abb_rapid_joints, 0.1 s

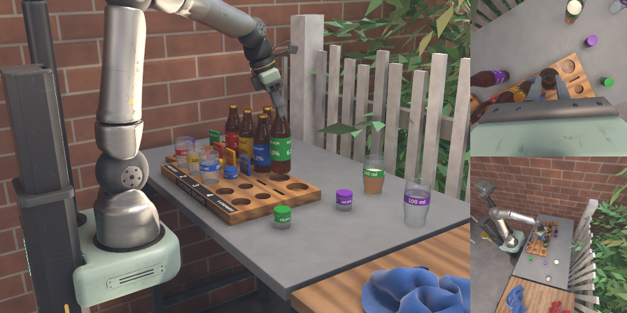R joints -4 3 7 110 -14 51 41, 505 50 226, 32 -13 -94, -38 -93 0, 27. Torso joints 413. Base. Camera -236 -1000 522, 47 83 -32, 86 -50 -3
MoveAbsJ [-4.4,2.8,7.1,110.1,-14.3,51.2,41.0], vmax, fine, tool0;
g_MoveTo 26.7;
Set_torso [413.2];
Set_base [0.0,0.0,0.0];

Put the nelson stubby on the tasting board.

MoveAbsJ [-4.4,2.5,7.1,112.0,-14.6,49.8,41.6], vmax, fine, tool0;
g_MoveTo 15.3;
